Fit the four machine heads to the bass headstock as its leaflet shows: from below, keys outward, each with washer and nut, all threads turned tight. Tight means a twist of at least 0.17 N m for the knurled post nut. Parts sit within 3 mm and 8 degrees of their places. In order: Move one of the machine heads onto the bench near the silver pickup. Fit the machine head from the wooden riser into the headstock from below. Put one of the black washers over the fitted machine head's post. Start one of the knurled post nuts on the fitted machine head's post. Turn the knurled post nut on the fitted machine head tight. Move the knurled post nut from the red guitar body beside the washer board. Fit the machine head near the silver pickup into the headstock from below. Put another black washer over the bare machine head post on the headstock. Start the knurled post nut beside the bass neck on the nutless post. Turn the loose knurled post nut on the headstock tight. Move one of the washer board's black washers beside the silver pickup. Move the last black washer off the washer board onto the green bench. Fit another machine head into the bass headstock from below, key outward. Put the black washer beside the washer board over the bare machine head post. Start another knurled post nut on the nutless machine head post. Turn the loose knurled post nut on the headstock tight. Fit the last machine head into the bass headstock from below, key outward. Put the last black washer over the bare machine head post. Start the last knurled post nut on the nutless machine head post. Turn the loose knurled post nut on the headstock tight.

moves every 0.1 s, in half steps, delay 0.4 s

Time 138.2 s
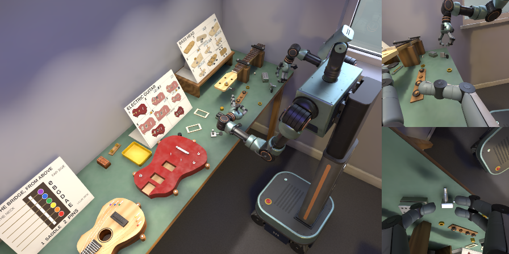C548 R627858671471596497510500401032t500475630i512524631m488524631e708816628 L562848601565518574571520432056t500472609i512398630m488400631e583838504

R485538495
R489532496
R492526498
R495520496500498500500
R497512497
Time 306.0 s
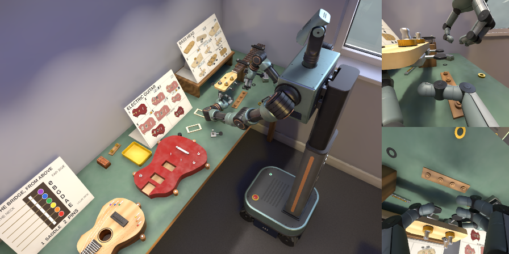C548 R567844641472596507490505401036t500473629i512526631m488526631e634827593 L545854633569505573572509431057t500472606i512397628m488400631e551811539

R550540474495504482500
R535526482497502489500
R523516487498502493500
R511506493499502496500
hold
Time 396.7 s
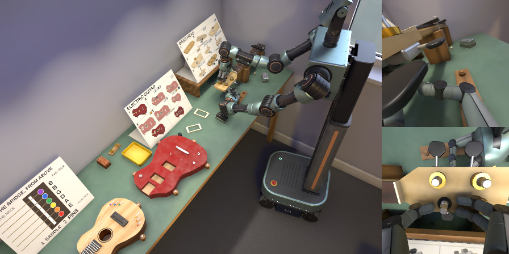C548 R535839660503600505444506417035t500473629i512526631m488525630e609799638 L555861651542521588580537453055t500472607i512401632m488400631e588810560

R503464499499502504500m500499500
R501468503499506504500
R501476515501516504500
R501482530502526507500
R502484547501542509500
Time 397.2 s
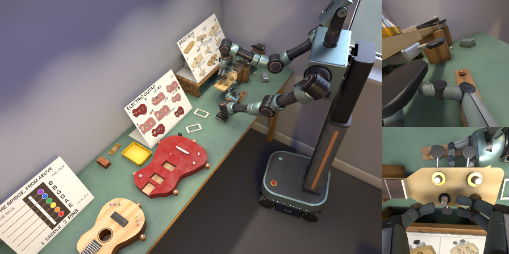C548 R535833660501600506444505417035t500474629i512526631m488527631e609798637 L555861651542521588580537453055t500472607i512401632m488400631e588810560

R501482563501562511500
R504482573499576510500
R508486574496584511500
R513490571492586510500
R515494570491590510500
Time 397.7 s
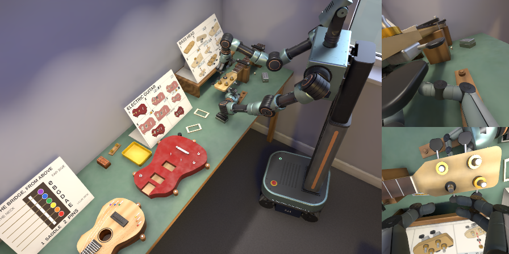C548 R534828668497600506425502434035t500474629i512526631m488526631e608797642 L555861651542521588580537453055t500472607i512401632m488400631e588810560

R520498568489590507500
R525502565486590506500
R528504562484590503500
R533506559483590501500
R540508559482590498500
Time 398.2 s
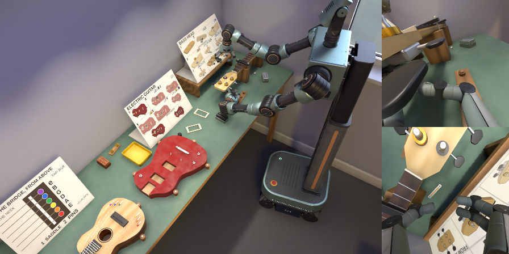C548 R536826687493600505401493507035t500474629i512526631m488526631e610796656 L555861651542521588580537453055t500472607i512401632m488400631e588810560

R546510559480588496500
R551512557482586492500
R559512557480586489500
R564512555481582488500
R564512548483574486500
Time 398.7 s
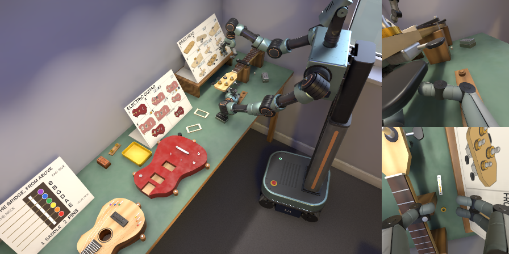C548 R544828704492600495438499579035t500474629i512526631m488526631e616794671 L555862651542521588580537453055t500472607i512401632m488400631e588810560

R559510540486560485500
R552506534489548488500
R537502521492532491500 L503494497
hold
hold
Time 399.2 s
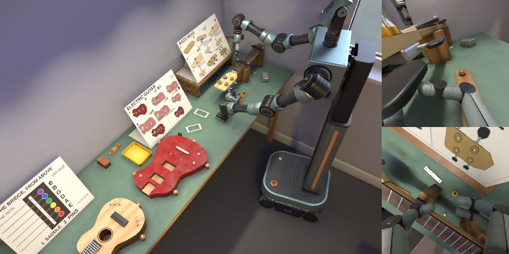C548 R559832718496598483506517598035t500474629i512526631m488526631e626794684 L555862651542521588581537453055t500472607i512401632m488400631e588811560

R501496496 Li500494494
hold
R506498500500504500500
R515498505499510497500
R519500506497514495500
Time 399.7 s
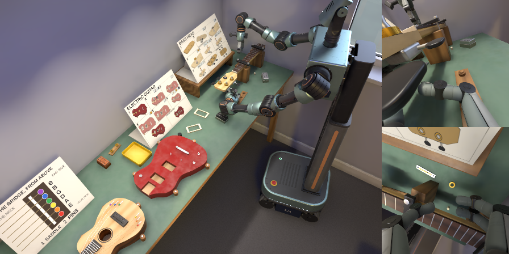C548 R565833722497598479526521594035t500474629i512526631m488526631e630793688 L555862651542521588581537453055t500472607i512401632m488400631e588811560

R516504503497514495500
R508506501500516494500
R503510499501518492500
R499516497501524492500
R501524496501532492500
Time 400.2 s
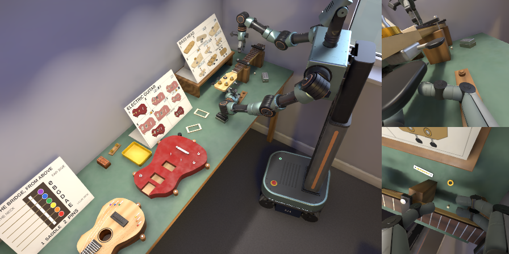C548 R568834724498597478533522592035t500474629i512526631m488526631e631793689 L555862651542521588581537453055t500472607i512401632m488400631e588811560

R501530498503536490500
R501536498503538490500
R501540498503538490500
R501542496503538490500
R501542496503540490500
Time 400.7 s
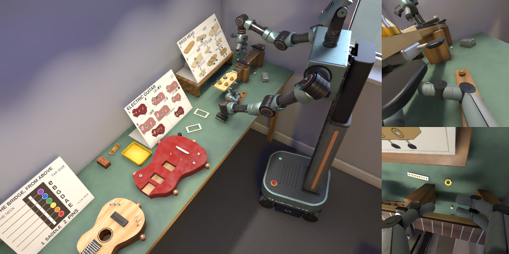C548 R568839725500597478554519582035t500474629i512526631m488526631e631793689 L555862651542521588580537453055t500472607i512401632m488400631e588811560

R500542494503540490500
R502542494504538493500
R502542492504538493500
R502542492505538491500
R501542490505538491500
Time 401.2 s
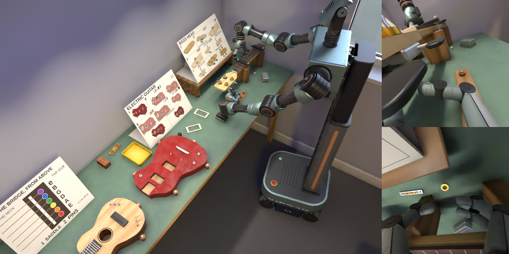C548 R567851725502598479581511558035t500474629i512526631m488526631e629794687 L555862651542521588581537453055t500472607i512401632m488400631e588811560

R502538488504532493500
R504530489504524495500
R504516493505514497500
R504504495
hold
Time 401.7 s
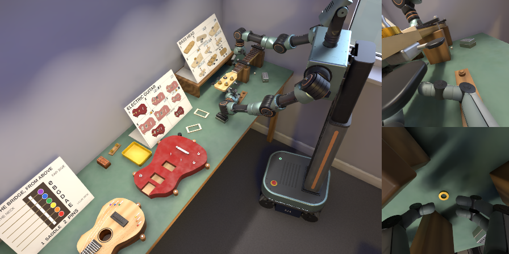C548 R567864723503598482596502526035t500474629i512526631m488526631e628795684 L555862651542521588581537453055t500472607i512401632m488400631e588811560

hold
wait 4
R501506492501506498500
R497518489503512497500
R499524485505514497500
R501524485504512499500
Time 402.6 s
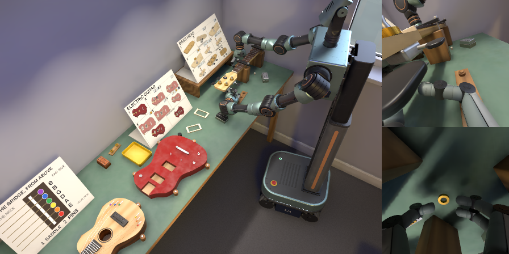C548 R567867723503599484598500518035t500474629i512526631m488526631e628797683 L555862651542521588581537453055t500472607i512401632m488400631e588811560

R502520488503506499500
R502514492
R503504497502502501500
R505500497
hold
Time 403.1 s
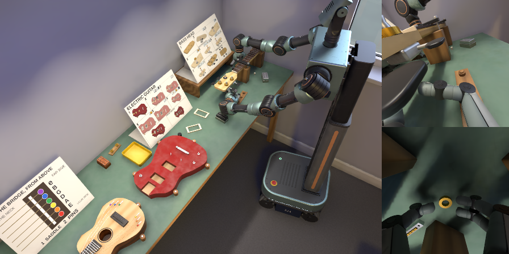C548 R567873721504599486600498509035t500474629i512526631m488526631e627798681 L555862651542521588580537453055t500472607i512401632m488400631e588811560

hold
Rt500505500i500496501m500495500
hold
Ri500496501m500495500
Rt500502500i500495501m500495500
Rt500502500m500495500
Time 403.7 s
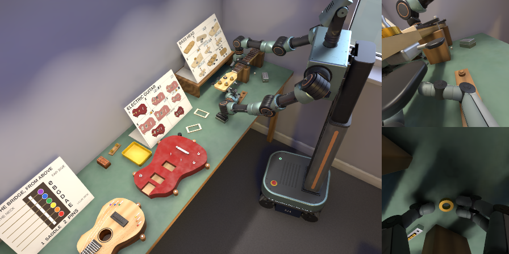C548 R566875720504599487600497507035t500474629i512525630m488526631e626797680 L555861651542521588581536453055t500472607i512401632m488400631e588810560

Rt500502500i500495500m500495500
Rt500503500i500495500m500495500
R504498495t500503500i500496501m500495500
Rt500504500i500496501m500495500
Rt500499500i500496501m500501500
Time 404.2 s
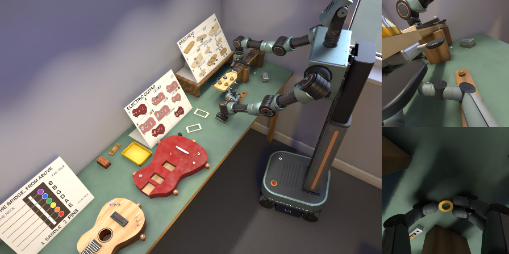C548 R567875720504599487600497507023t500479630i512520630m488518631e626797680 L555861651542521588581536453055t500472607i512401632m488400631e588810560

Rt500501499i500499500m500499499
Rt500503498i500498499m500497498
R503494497500498500500i500499499
R503482499497496501500t500504498i500498499m500496499
R504466506497490503500t500503499m500497499
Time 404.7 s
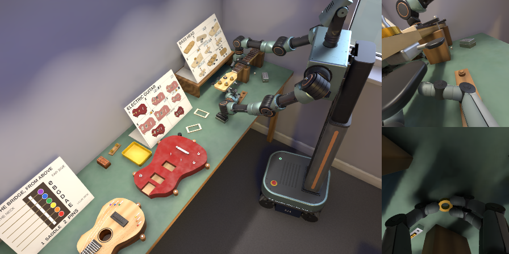C548 R566875720504599487600497507017t500481630i512515631m488514631e626798680 L555861651542521588581536453055t500472607i512400632m488400631e588810560

R506450513494482504500
R506442513492472506500
R505440512493466508500
R504444508495462509500
R503446503495460509500
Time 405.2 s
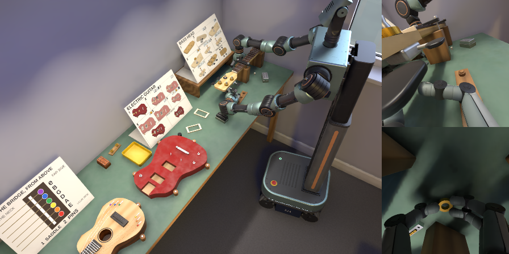C548 R566872721503599486599498511016t500482629i512515630m488513631e627797681 L555862651542521588580537453055t500472607i512401632m488400631e588811560

R504446501495460509500
R504446499497460510500
R505448497497460510500
R505448497497460510500
R503448497497460510500
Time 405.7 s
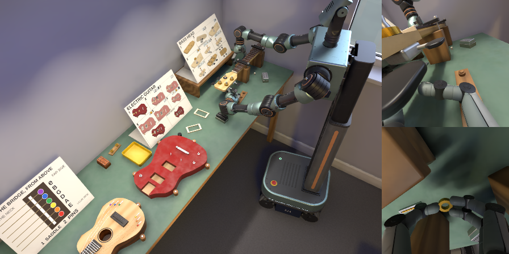C548 R567858724502598481591506541016t500482629i512515630m488513631e628795685 L555862651542521588581537453055t500472607i512401632m488400631e588811560

R503450497497460510500
R506456496499462510500
R506462496499466508500
R504470495499470508500
R501472496499470508500
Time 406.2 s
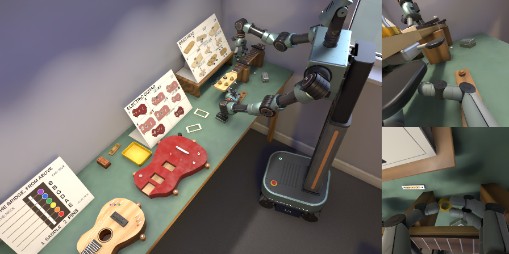C548 R567845725501598479569515571016t500482629i512515630m488513631e630794688 L555862651542521588581537453055t500472607i512401632m488400631e588811560

R499478496500470506500
R496482494502470507500
R492486493504470508500
R486490491506468508500
R478490489508460509500
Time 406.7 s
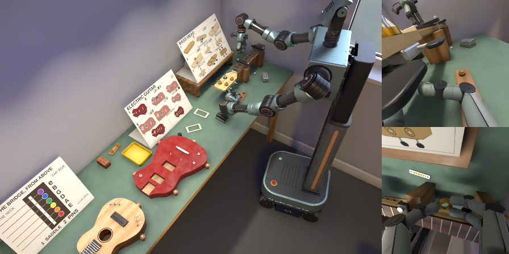C548 R568836724500598478542520588016t500482629i512515630m488513631e630792689 L555862651542521588581537453055t500472607i512401632m488400631e588811560

R470490484510448509500
R461486479511434510500
R456484475513422511500
R465486478512436508500
R485490487507468504500i500497498m500496498
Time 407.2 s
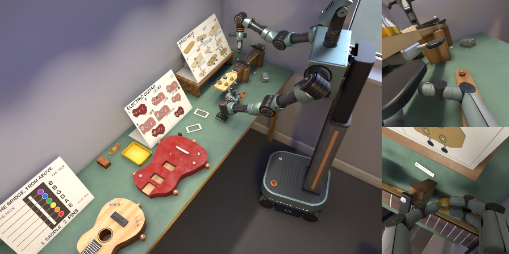C548 R564833724499598481512519598016t500482629i512515630m488513631e627791687 L555862651542521588581537453055t500472607i512401632m488400631e588811560

hold
R505498497
hold
hold
R483490482504466501500
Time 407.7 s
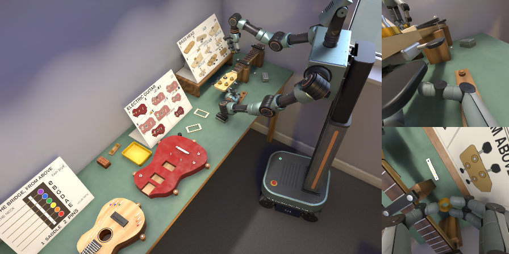C548 R554831719500600491459508591016t500482629i512515630m488513631e620790682 L555862651542521588580537453055t500472607i512401632m488400631e588811560

R465482465510430503500
R457478452510414503500
R462480450508414502500
R465482447508412501500
R469482446506414500500
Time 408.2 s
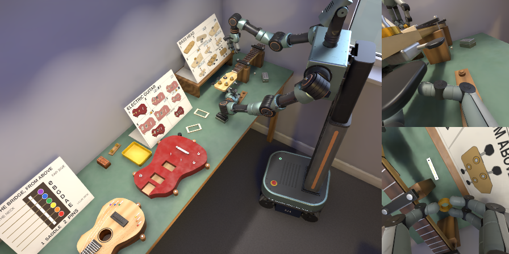C548 R553831719500600491451508587016t500481629i512515630m488513631e619789681 L555862651542521588580537453055t500472607i512400632m488400631e588811560

R471484440504414499500
R472488436503412497500
R477494434501414496500
R478496432501412496500
R482500431501412498500
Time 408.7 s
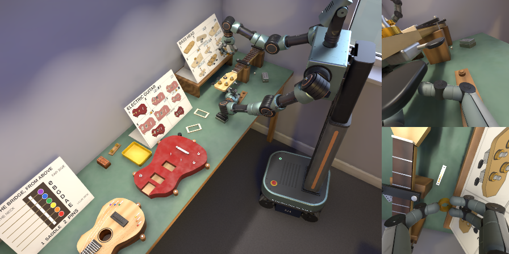C548 R543826706502600500404502526016t500481629i512515630m488513631e611787671 L555862651542521588580537453055t500472607i512401632m488400631e588811560

R485502430499410497500
R489504431499414497500
R489504429499414497500
R494510429498412499500
R495510431496414499500
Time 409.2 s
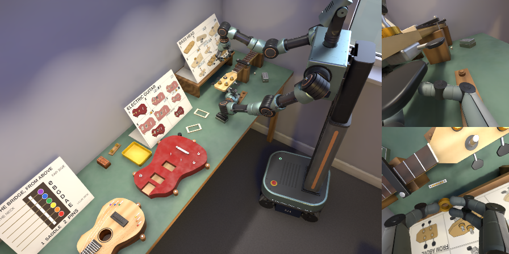C548 R535825689503600504415505448016t500481629i512515630m488513631e606788659 L555862651542521588580537453055t500472607i512401632m488400631e588811560

R498510436496422499500
R498508442497428501500
R500508454499440502500
R502506463499452502500
R502504473497468501500
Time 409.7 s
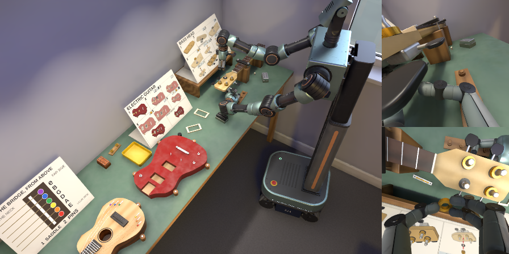C548 R532828671502600504477504403016t500481629i512515630m488513631e605792648 L555862651542521588580537453055t500472607i512401632m488400631e588810560

R502502482497480501500
R503498490
hold
R504498499500500500500
hold
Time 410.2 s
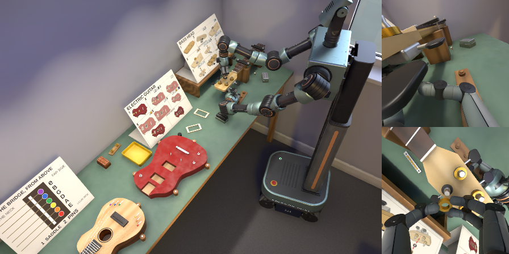C548 R531831660499600503526503404016t500481629i512515630m488513631e606795640 L555861651542521588580537453055t500472607i512401632m488400631e588810560

hold
hold
hold
R512500502494500506500
R520502504486498510500
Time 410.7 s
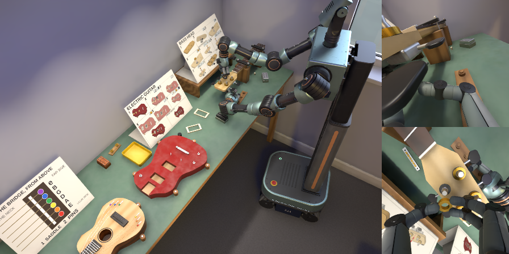C548 R531831659499600502530502405016t500481629i512515630m488513631e606795639 L555861651542521588580537453055t500472607i512401632m488400631e588810560

R521504507486498512500
R517504506486500510500
R514506502491500508500
R509508499494500504500
R504510499
R504512499
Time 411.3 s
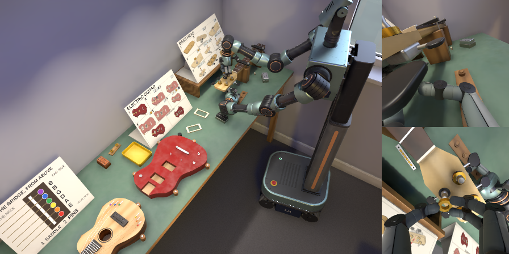C548 R534832660492599494531496405016t500481629i512515630m488513631e610800641 L555862651542521588580537453055t500472607i512401632m488400631e588810560

R505516497
R503516497
R503512499
R503506499503500499500
R503502499503500497500
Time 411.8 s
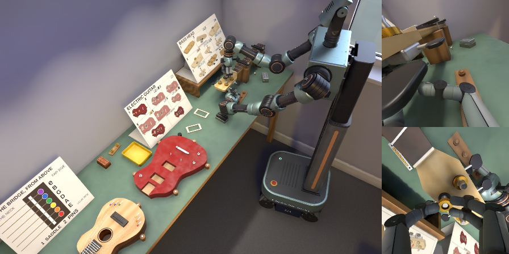C548 R535836660490599490531493405016t500481629i512515630m488513631e613803643 L555862651542521588580537453055t500472607i512401632m488400631e588810560

R503498497504500495500
R504496499506500496500
R504496499506500496500
R503498499505500497500
R503498499506500496500
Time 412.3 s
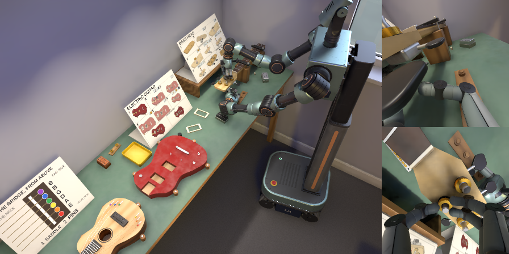C548 R535838660491599491531494405016t500481629i512515630m488513631e614803643 L555862651542521588580537453055t500472607i512401632m488400631e588810560

R503498499506500496500
R503498499506500496500
R504498499503500497500
R504498499503500497500
R503498499506500496500
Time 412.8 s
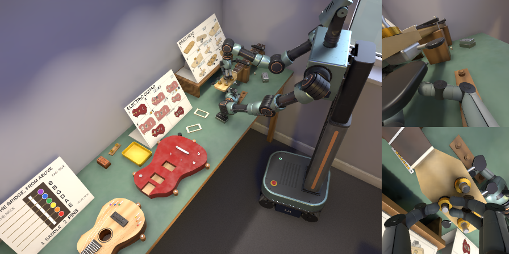C548 R535838661496600496531497405016t500481630i512515630m488513631e612802641 L555861651542521588580537453055t500472607i512401632m488400631e588810560

hold
R504498499503500499500
hold
hold
R502498501500540500500
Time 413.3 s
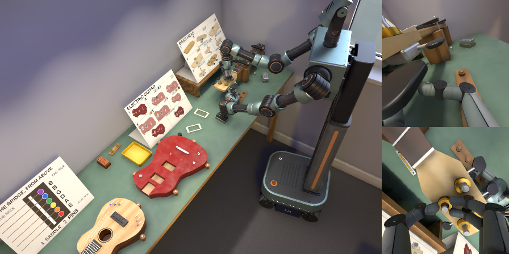C548 R535838661499600500531500405016t500481630i512515630m488513630e610800640 L555861651542521588580537453055t500472607i512401632m488400631e588810560

R502500501500580500500
R503500499500598500500
R504498499500598500500
R504498499500600500500
R504500499500600500500
R504500499500600500500
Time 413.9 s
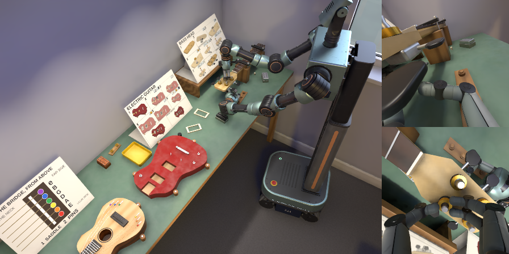C548 R535838661500600500503500400016t500481630i512515630m488514630e610800640 L555861651542521588580537453055t500472607i512401632m488400631e588810560

R505500497500600500500
R505500497500598500500
R505500497500592500500
R505498497500560500500
hold
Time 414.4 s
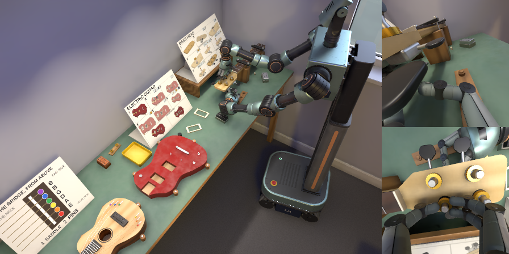C548 R535838661500600500423500436016t500481630i512515630m488514630e610800640 L555861651542521588580537453054t500472607i512401632m488400631e588810560

hold
R505500497500500500500
hold
Rt500502499i500498499m500497499
R505498497t500501500i500499500m500499500
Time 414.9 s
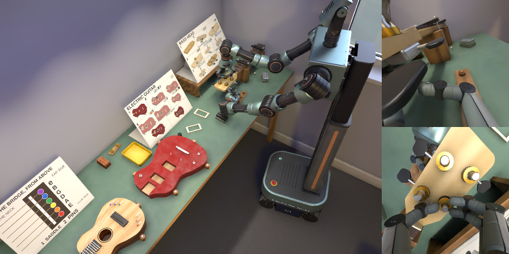C548 R535838661500600501400500493016t500481630i512515630m488514631e610800640 L555861651542521588580537453054t500472607i512401632m488400631e588810560

R505498497500490500500t500499500i500501500m500501500
R505498497500452500500t500498500i500502500m500502500
R503498497500410500500t500496500i500504500m500504500
R503498497500388500500t500496500i500504500m500504500
R503498497500382500500m500503500
R503496499500382500500t500499500m500504500
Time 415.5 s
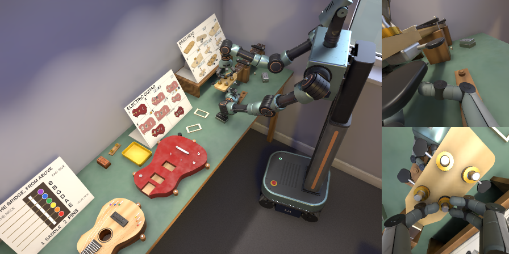C548 R535838661500600501400500491017t500481630i512515630m488514631e610800640 L555861651542521588580537453054t500472607i512401632m488400631e588810560

R503496499500384500500t500501500
R503496499500386500500i500501501m500502500
R503498499500386500500
R503496499500412500500
R503496499502460501500
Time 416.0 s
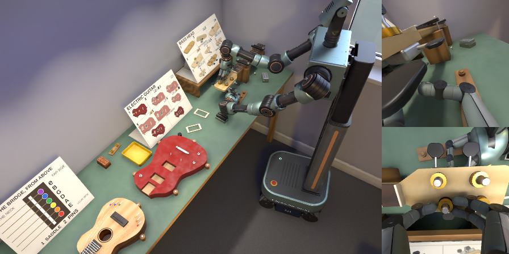C548 R535839661500600500449500414026t500476630i512520630m488519631e610800640 L555861651542521588580537453054t500472607i512401632m488400631e588810560

hold
R503498497500498500500
hold
Rt500502500i500499500m500499500
Rt500506500i500495500m500495500
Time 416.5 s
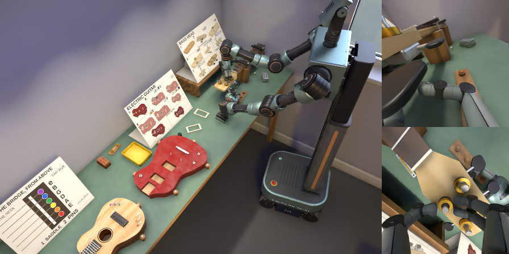C548 R535838661500600500527500404026t500478630i512520631m488521631e610800640 L555861651542521588580537453054t500472607i512401632m488400631e588810560

R503498499500496500500
R503498499500494500500t500499500i500495500m500495500
R503500497t500499499i500499500m500499500
R503500497500524500500t500504497i500497498m500497498
R503500499500564500500t500511494i500493496m500493496
